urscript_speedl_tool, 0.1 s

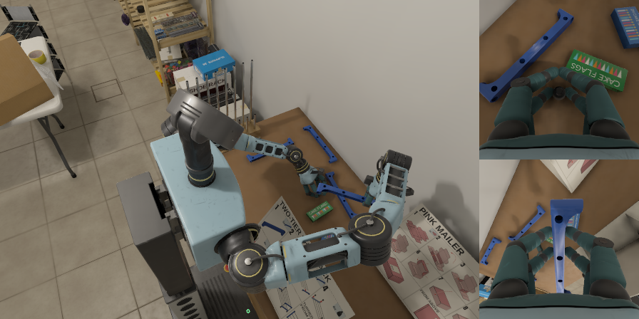R 442 1004 558, -1 100 0, -39 0 -92, 14, tips 19 -15 131, 19 15 131, -19 15 131, -19 -15 131. L 339 1239 734, 59 70 -40, -56 -1 -83, 0, tips 19 6 130, 19 -7 130, -19 -16 131, -19 17 131. Base. Camera 1273, -1 81 59, 100 1 0

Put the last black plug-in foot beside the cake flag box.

speedl(in_tool([0.000, 0.000, 0.000, 0.00, 0.00, 0.00]), a=5) # right
rq_move(255) # right
set_thumb([0.000, 0.000, 0.000]) # right
set_index([0.000, 0.000, 0.000]) # right
set_middle([0.000, 0.000, 0.000]) # right
set_ring([0.000, 0.000, 0.000]) # right
speedl(in_tool([0.005, 0.000, 0.005, 0.00, 0.00, 0.00]), a=5) # left
rq_move(254) # left
set_thumb([0.000, 0.000, 0.000]) # left
set_index([0.000, 0.000, 0.000]) # left
set_middle([0.000, 0.000, 0.000]) # left
set_ring([0.000, 0.000, 0.000]) # left
set_base([0.000, 0.000, 0.00])
